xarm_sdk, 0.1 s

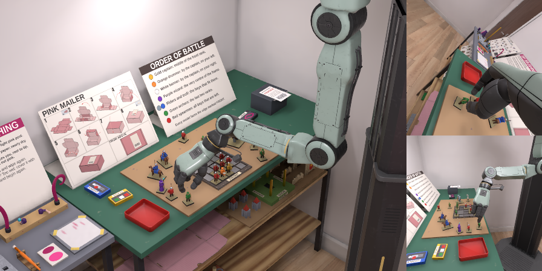R 500 -107 80, 18 -13 -98, 83 56 8, 9, tips 19 36 148, 21 76 150, 8 52 89, -13 49 79. Base. Camera 287 1518 1370, 8 -83 -55, -100 -9 -1
arm.set_servo_cartesian([499.8, -107.5, 79.6, 175.5, 11.9, 123.2])
arm.set_gripper_position(65)
arm.move_thumb(19.4, 36.2, 148.2)
arm.move_index(20.7, 76.1, 149.9)
arm.move_middle(7.6, 52.1, 89.4)
arm.move_ring(-13.3, 48.8, 79.5)
base.move(0.0, 0.0, 0.0)

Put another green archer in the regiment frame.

arm.set_servo_cartesian([500.8, -107.4, 69.5, 175.5, 11.9, 123.2])
arm.move_thumb(19.6, 36.8, 148.2)
arm.move_index(20.3, 75.8, 149.9)
arm.move_middle(7.4, 52.2, 89.6)
arm.move_ring(-13.2, 48.8, 79.6)
base.move(-0.1, 0.0, 0.0)
